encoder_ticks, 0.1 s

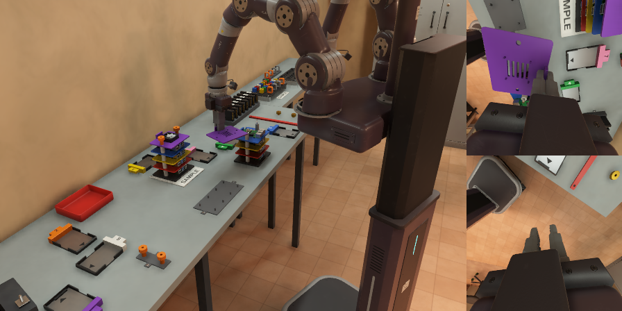R joints 18 20 34 102 0 24 -78, 391 -293 1067, 0 0 -100, 87 -50 0, 21. L joints 3 32 38 80 -1 31 88, 472 213 1030, 0 1 -100, 100 -1 0, 5. Torso joints 887. Base. Camera -554 1022 1604, 67 -57 -47, -66 -75 -4
2248,2275,2436,3208,2049,2319,1162,21,2082,2407,2477,2960,2035,2396,3045,5,887,0,0,2048

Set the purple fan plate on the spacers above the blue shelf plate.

2249,2275,2436,3208,2050,2319,1160,21,1990,2413,2455,2942,2048,2434,3252,0,887,0,0,2048
